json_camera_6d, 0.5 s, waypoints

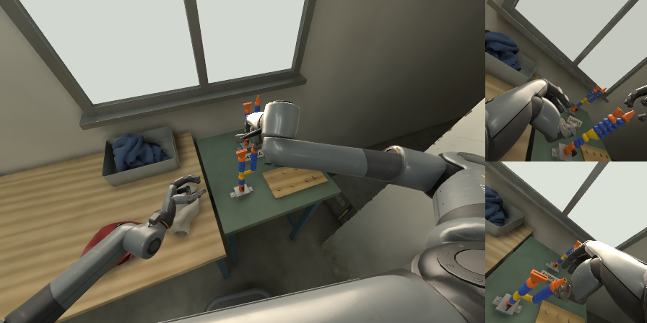R 36 -69 615, -1 52 85, -24 -83 51, 38, tips 17 19 124, 26 74 125, 6 74 125, -13 41 66. L -149 82 639, 85 -27 44, 50 67 -55, 33, tips 17 -22 124, 26 -72 124, 6 -71 124, -13 -40 66. Base. Head -10 51. Camera 1543, 0 -63 -78
{"right": {"position": [0.036, -0.069, 0.615], "rotation": [-0.971, 0.195, -0.137, -0.238, -0.829, 0.506], "gripper": 0.038, "thumb": [0.017, 0.019, 0.124], "index": [0.026, 0.074, 0.125], "middle": [0.006, 0.074, 0.125], "ring": [-0.013, 0.041, 0.066]}, "left": {"position": [-0.149, 0.082, 0.639], "rotation": [0.148, -0.690, -0.709, 0.501, 0.670, -0.548], "gripper": 0.033, "thumb": [0.017, -0.022, 0.124], "index": [0.026, -0.072, 0.124], "middle": [0.006, -0.071, 0.124], "ring": [-0.013, -0.040, 0.066]}, "base": [0.000, 0.000, 0.000], "head": [-0.175, 0.888]}

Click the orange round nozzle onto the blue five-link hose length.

{"right": {"position": [0.090, -0.100, 0.587], "rotation": [-0.971, 0.195, -0.136, -0.238, -0.829, 0.506], "gripper": 0.040, "thumb": [0.017, 0.019, 0.124], "index": [0.026, 0.075, 0.125], "middle": [0.006, 0.075, 0.125], "ring": [-0.013, 0.041, 0.067]}, "left": {"position": [-0.149, 0.082, 0.639], "rotation": [0.148, -0.690, -0.709, 0.501, 0.670, -0.548], "gripper": 0.033, "thumb": [0.017, -0.023, 0.123], "index": [0.026, -0.071, 0.124], "middle": [0.006, -0.071, 0.124], "ring": [-0.013, -0.040, 0.066]}, "base": [0.000, 0.000, 0.000], "head": [-0.178, 0.888]}
